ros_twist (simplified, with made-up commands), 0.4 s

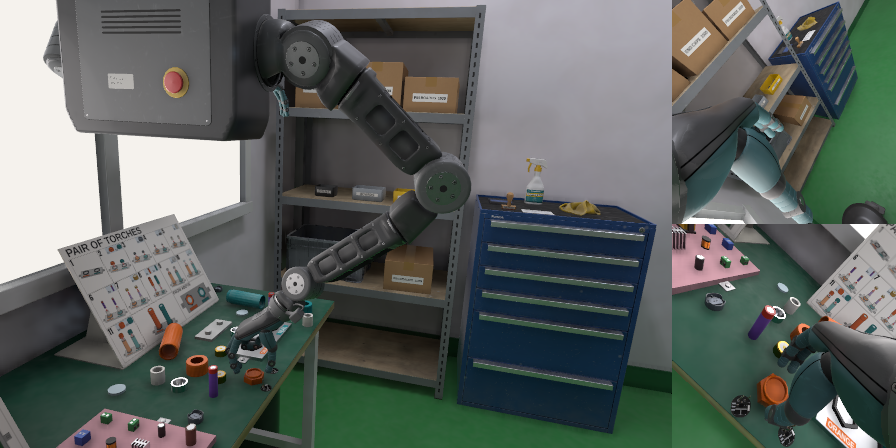R 64 -126 33, 1 0 -100, -21 98 0, 53, tips 15 13 124, 24 81 126, 7 81 125, -10 40 66. L 680 99 587, 0 1 -100, -82 58 0, 96, tips 15 12 123, 21 -106 124, 4 -106 125, -13 -107 122. Base. Camera -742 -505 563, 94 24 -22, 26 -97 4

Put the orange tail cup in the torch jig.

right_twist: {linear: {x: 0.000, y: -0.001, z: -0.027}, angular: {x: 0.00, y: 0.00, z: 0.00}}
right_gripper: {position: 0.052}
right_thumb: {thumb_x: 0.000, thumb_y: 0.000, thumb_z: 0.000}
right_index: {index_x: 0.000, index_y: 0.000, index_z: 0.000}
right_middle: {middle_x: 0.000, middle_y: 0.000, middle_z: 0.000}
right_ring: {ring_x: 0.000, ring_y: 0.000, ring_z: 0.000}
left_twist: {linear: {x: 0.000, y: 0.000, z: 0.000}, angular: {x: 0.00, y: 0.00, z: 0.00}}
left_gripper: {position: 0.096}
left_thumb: {thumb_x: 0.000, thumb_y: 0.000, thumb_z: 0.000}
left_index: {index_x: 0.000, index_y: 0.000, index_z: 0.000}
left_middle: {middle_x: 0.000, middle_y: 0.000, middle_z: 0.000}
left_ring: {ring_x: 0.000, ring_y: 0.000, ring_z: 0.000}
cmd_vel: {linear: {x: 0.000, y: 0.000}, angular: {z: 0.000}}
